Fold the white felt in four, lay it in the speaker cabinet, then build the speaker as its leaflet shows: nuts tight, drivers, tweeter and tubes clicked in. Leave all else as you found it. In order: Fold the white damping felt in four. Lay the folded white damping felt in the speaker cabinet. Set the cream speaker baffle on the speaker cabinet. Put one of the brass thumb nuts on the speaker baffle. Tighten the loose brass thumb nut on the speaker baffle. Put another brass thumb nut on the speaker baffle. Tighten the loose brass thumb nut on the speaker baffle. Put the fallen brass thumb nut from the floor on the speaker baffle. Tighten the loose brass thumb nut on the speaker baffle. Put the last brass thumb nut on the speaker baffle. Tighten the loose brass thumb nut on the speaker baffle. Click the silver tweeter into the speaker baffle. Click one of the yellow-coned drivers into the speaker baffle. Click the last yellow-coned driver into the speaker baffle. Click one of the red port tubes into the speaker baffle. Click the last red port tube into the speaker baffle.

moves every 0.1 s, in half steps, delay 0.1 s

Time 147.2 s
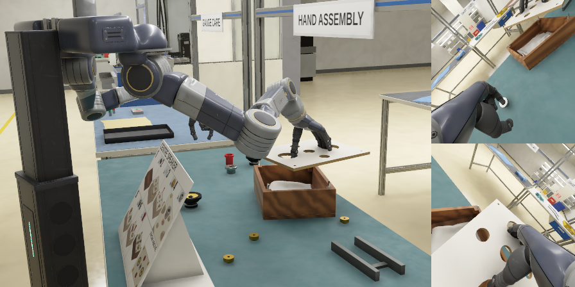C514 R563603623500600500583500556096t514490623i520612619m504602625r488612619l472599605e519566533 L478607711500600500400500502021t515479624i515428625m507456574r490460566l478460559e379571694

B496505522
hold
hold
hold
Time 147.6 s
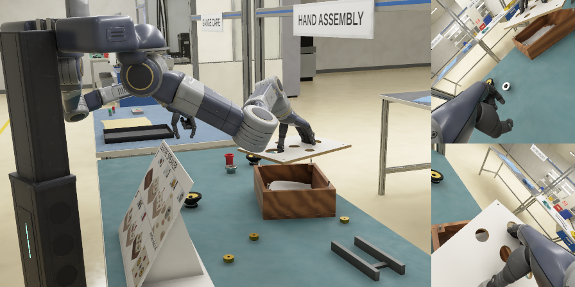C514 R556603636500600500579500562096t515489623i520612620m504602626r488611619l472599605e519566543 L465607717500600500400500494021t515479624i515428625m507456574r490460566l478460559e367571692

hold
Ri508492502m499485500r495490503
hold
Rt497531503
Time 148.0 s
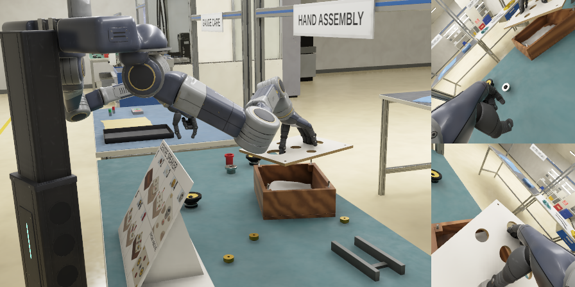C514 R557604635500600500579500561096t514489623i520612620m504602626r488611619l472599605e519566542 L466607716500600500400500494021t515479624i515428625m506456574r490460566l478460559e368571692

hold
hold
R505500497500486500500
R514502495500470500500
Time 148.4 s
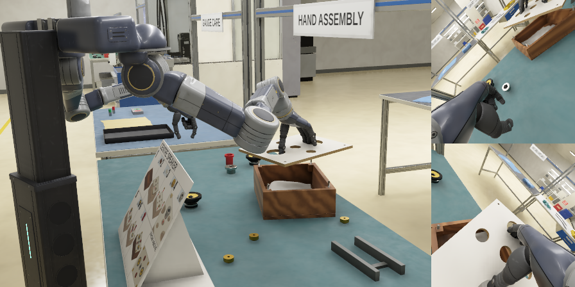C514 R557604635500600500579500561096t514490623i520611619m504602626r488611619l472599605e519566542 L466607716500600500400500494021t515479624i515428625m507456574r490460566l478460559e368571692

R519500492500464500500
R519500492502462499500t499531504r494489503
R520500494502462499500
R518500495500462500500
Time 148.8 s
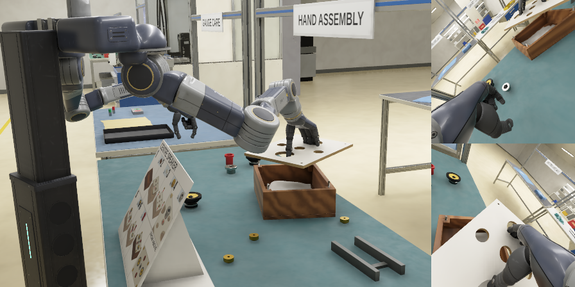C514 R561605634500600500561500579096t514490623i520611619m504602626r488611619l472599605e519565540 L466607716500600500400500494021t515479624i515428625m506456574r490460566l478460559e368571692

R518500495500462500500
R518502495502462499500t498530504i508493503e508488512
R518502495501462497500
R517502493499462498500
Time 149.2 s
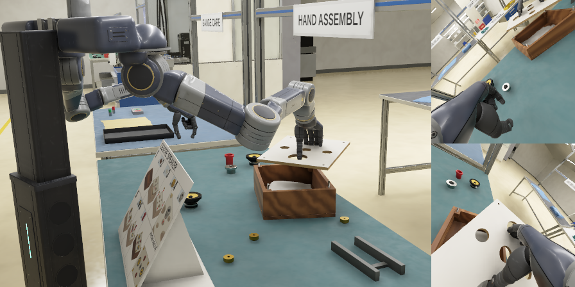C514 R566606634500600500536500593096t514489623i520611619m504602626r487611619l472599605e520563541 L466607716500600500400500494021t515479624i515428625m507456574r490460566l478460559e368571692

R517504493500462500500
R518504495500462500500
R517508496499462498500
R514514495499466498500
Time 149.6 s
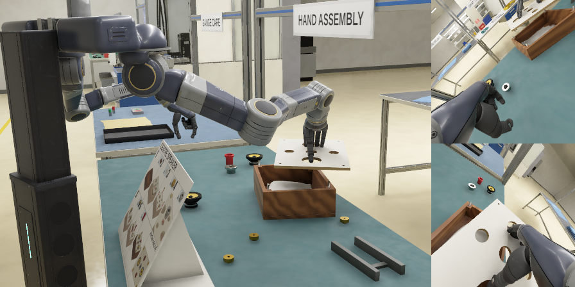C514 R570607633500600500508500600096t514489623i520611620m504602626r487611619l472599605e522561547 L466607716500600500400500494021t515479624i515428625m507456574r490460566l478460559e368571692

R507524496500478500500
R502528496
R498518497
hold
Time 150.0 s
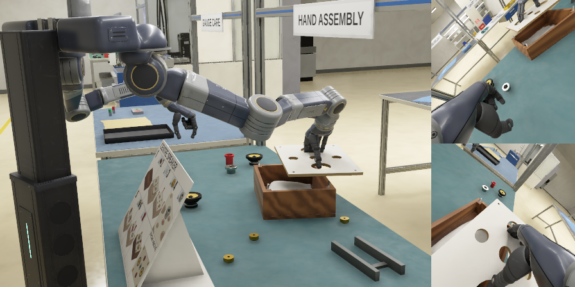C514 R573613632499600500490500600096t514489623i520611620m504602626r487611619l472599605e522561553 L466607716500600500400500494021t515479624i515428625m506456574r490460566l478460559e368571692

hold
R498500497t504527498i495485504m501494499r504494501l501500500
R499504498t504520497i493485505m501496499l501499500
R499502498t502476497i494492502r504498499
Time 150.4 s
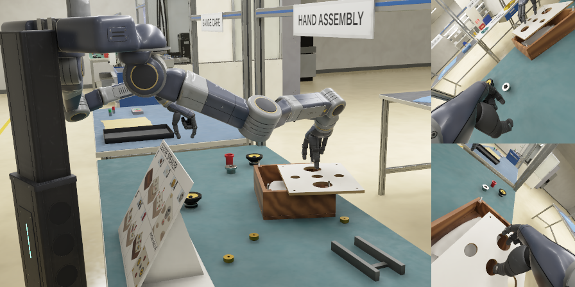C514 R572613632500600500491500600059t513521627i527602623m503587626r483600622l471598606e522561554 L466607716500600500400500494021t515479624i515428625m507456574r490460566l478460559e368571692

Rt500475498i498494500m500495500r502497499l500498501
Rt499485498i500499499m500495500r501497499l500503499
Rt500495499i500496500r500495500l500496502
Rt500503500i500495500m500495500r500494500l500497501
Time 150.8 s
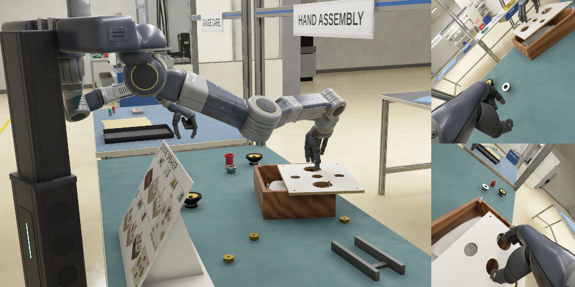C514 R573614632500600500491500600063t515508625i521590625m504582625r488596621l472598606e522561554 L466607716500600500400500494021t515479624i515428625m507456574r490460566l478460559e368571692

Rt500505500i500495500m500495500r500494500
Rt500504500i500495500r500495500l500497501
Rt500503500i500495500m500495500r500495500l500491502
Rt500503500i500495500m500496500r500495500l501489502
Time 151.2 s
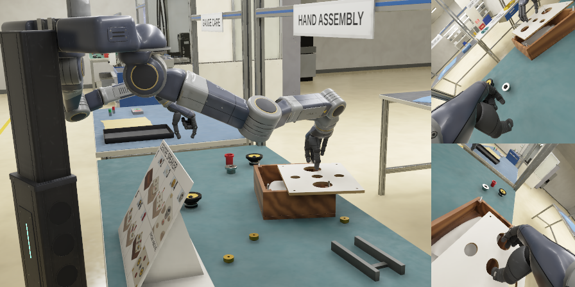C514 R573614632500600500491500600053t515512624i521585625m504576625r488589621l472594607e522561554 L466607716500600500400500494021t515479624i515428625m507456574r490460566l478460559e368571692

Ri500495500m500496500r500495500
Rt500503500i500495500m500496500r500495500l500494500
Rt500503500i500495500m500496500r500495500l500495500
Rt500504500i500495500m500496500r500495500l500495500
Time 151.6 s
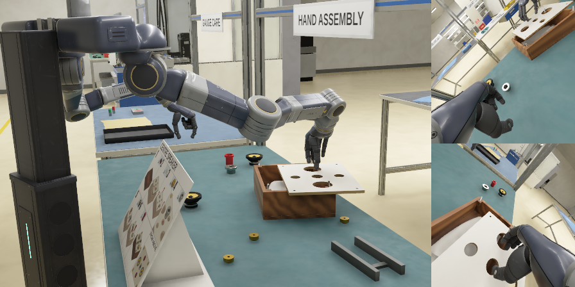C514 R573614632500600500491500600045t515515625i521579625m504571625r488583621l473582609e522561554 L466607716500600500400500494021t515479624i515428625m507456574r490460566l478460559e368571692

Rt500504500i500495500m500496500r500495500l500495500
Rt500504500i500495500m500496500r500495500l500495500
Rt500504500i500495500m500496500r500495500l500495500
Rt500505500i500495500m500496500r500495500l500495500
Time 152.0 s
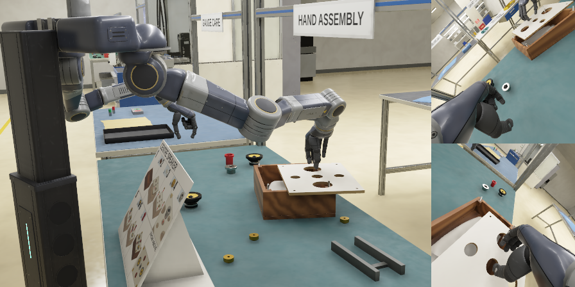C514 R573614632500600500491500600035t515519625i521573625m504566625r488577621l472576609e522561554 L466607716500600500400500494021t515479624i515428625m507456574r490460566l478460559e368571692

Rt500505500i500495500m500496500r500495500l500495500
Rt500505500i500495500m500496500r500495500l500495500
Rt500505500i500495500m500496500r500495500l500495500
Rt500505500i500495500m500495500r500495500l500495500
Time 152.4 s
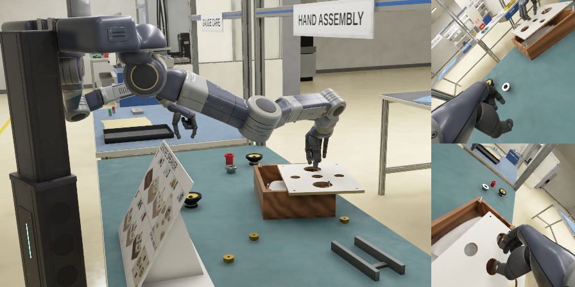C514 R573614632500600500491500600024t515525625i521567625m504561625r488571621l472570609e522561554 L466607716500600500400500494021t515479624i515428625m506456574r490460566l478460559e368571692

Rt500505500i500495500m500495500r500495500l500495500
Rt500505500i500495500m500495500r500496500l500495500
Rt500505500i500495500m500495500r500496500l500495500
Rt500505500i500494500m500495500r500495500l500495500
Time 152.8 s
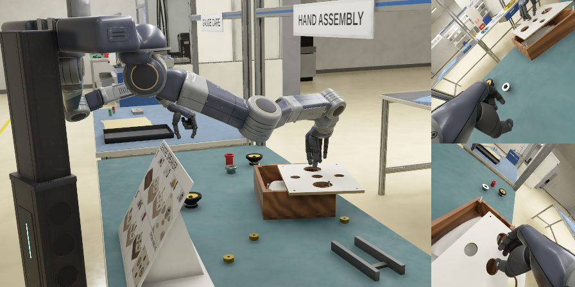C514 R573614632500600500491500600012t515531625i521561626m504555625r488565621l472563609e522561554 L466607716500600500400500494021t515479624i515428625m506456574r490460566l478460559e368571692

Rt500505500i500494500l500495500
Rt500505500i500494500r500495500l500495500
Rt499497500i500505500m500511501r500501500l501505500
Rt499488500i500515500m500516501r500511500l500513500
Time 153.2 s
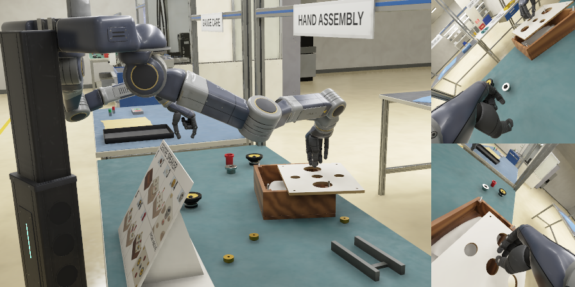C514 R573614632500600500491500600001t516536625i521554626m504551625r488559621l472557609e522561554 L466607716500600500400500494021t515479624i515428625m507456574r490460566l478460559e368571692

Rt499478500i500525501m500525501r500516500l500519500
Rt501479500i500522500m500523500r500520501l498523501
Rt501476500i500525500m500524500r500524501l500525498
Rt500473499i500527498m500525499r500524501l500521496
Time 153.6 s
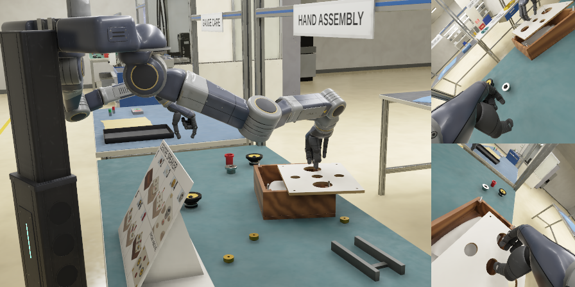C514 R573614632500600500491500600042t515518625i521576627m504575626r488574622l471577610e522561554 L466607716500600500400500494021t515479624i515428625m507456574r490460566l478460559e368571692

Rt500473497i500529495m500526498r500523498l500522490
Rt500474493i500526491m500528492r500525493l501521487
Rt502476489i500526485m500528486r500528486l499525481
Rt500479486i500523484m500519487r500526484
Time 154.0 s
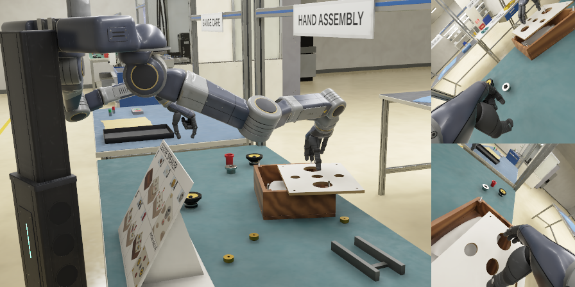C514 R573614632500600500491500600096t515487622i521609622m504607624r488605621l471605602e522561554 L466607716500600500400500494021t515479624i515428625m507456574r490460566l478460559e368571692

Rt501485487i500513489m500510492
Rt498493493i500503497m500505496r500504497
R498504497t499505504i500493506m500497504r500495504l501498502
R497514492500502500500t499504505i500494505m500496504r500495504l501497503
